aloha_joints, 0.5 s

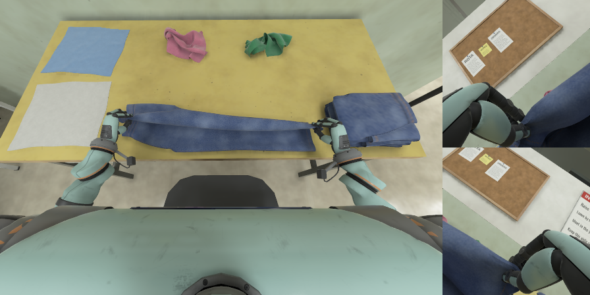R joints -34 37 5 133 -3 0 48, 350 -315 885, 73 25 -64, 66 0 75, 0, tips 14 31 104, 18 42 105, 4 40 105. L joints -26 37 0 131 -31 -13 76, 389 319 874, 75 -13 -65, -66 -1 -75, 1, tips 12 -28 105, 18 -42 105, 2 -41 106. Torso joints 229. Base. Head 0 63. Camera 121 0 1325, 32 0 -95, 0 -100 0
[-0.452, 0.649, 0.002, 2.281, -0.535, -0.230, 1.321, 0.01, 0.012, -0.028, 0.105, 0.018, -0.042, 0.105, 0.002, -0.041, 0.106, -0.594, 0.650, 0.092, 2.321, -0.058, 0.000, 0.834, 0.00, 0.014, 0.031, 0.104, 0.018, 0.042, 0.105, 0.004, 0.040, 0.105, 0.229, 0.000, 0.000, 0.000, -0.001, 1.100]

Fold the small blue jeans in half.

[-0.510, 0.330, 0.095, 2.177, -0.769, 0.162, 1.143, 0.00, 0.017, -0.065, 0.085, 0.014, -0.017, 0.090, 0.004, -0.030, 0.099, -0.656, 0.488, 0.065, 2.178, -0.205, 0.344, 0.652, 0.00, 0.017, 0.064, 0.086, 0.014, 0.018, 0.091, 0.004, 0.029, 0.098, 0.229, 0.000, 0.000, 0.000, -0.002, 1.099]
